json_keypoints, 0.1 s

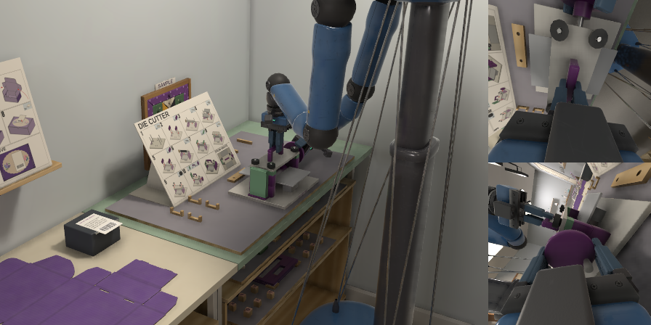R 349 -128 99, -1 100 -1, 50 -1 -86, 82. L 349 3 165, 0 0 -100, -100 0 0, 15. Base. Camera -625 1845 1001, 47 -79 -39, -86 -52 1
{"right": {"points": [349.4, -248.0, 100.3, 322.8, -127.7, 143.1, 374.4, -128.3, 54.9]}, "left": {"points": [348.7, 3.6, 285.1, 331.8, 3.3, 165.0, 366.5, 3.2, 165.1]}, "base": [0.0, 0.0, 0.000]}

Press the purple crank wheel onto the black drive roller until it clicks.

{"right": {"points": [350.1, -243.1, 99.1, 326.2, -123.2, 138.6, 372.4, -123.1, 58.8]}, "left": {"points": [348.6, 4.2, 278.8, 338.8, 4.0, 158.8, 358.8, 3.9, 158.9]}}
